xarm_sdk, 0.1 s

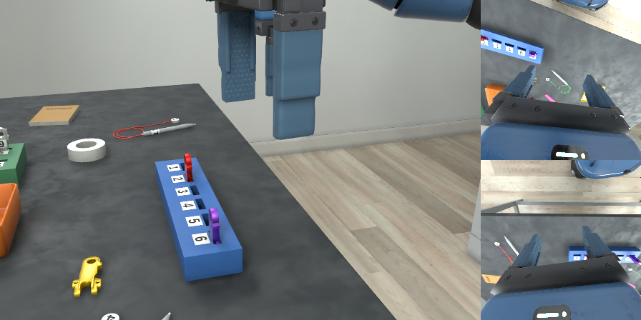R 356 -419 129, 0 0 -100, -8 100 0, 80. L 505 -77 201, 0 0 -100, 0 100 0, 94. Camera 664 277 310, -34 -86 -38, -93 37 -1
right.set_servo_cartesian([355.9, -419.4, 129.5, -180.0, -0.1, -175.4])
right.set_gripper_position(723)
left.set_servo_cartesian([504.8, -77.3, 201.3, 180.0, 0.0, -180.0])
left.set_gripper_position(850)

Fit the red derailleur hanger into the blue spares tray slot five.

right.set_servo_cartesian([378.7, -405.8, 124.1, -180.0, -0.1, -162.9])
right.set_gripper_position(362)
left.set_servo_cartesian([505.2, -77.2, 201.4, 180.0, 0.0, -180.0])
